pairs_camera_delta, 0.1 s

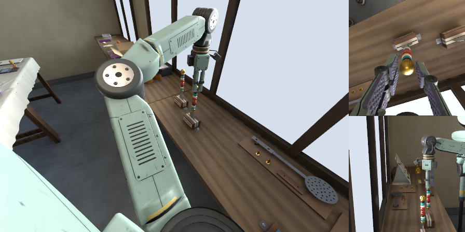R 101 -141 596, 0 73 68, -15 -67 72, 32. Base. Camera 1337, 0 -73 -68

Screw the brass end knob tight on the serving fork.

position x=+0 y=-1 z=-1 rotation rx=+0.0 ry=-21.7 rz=-20.0
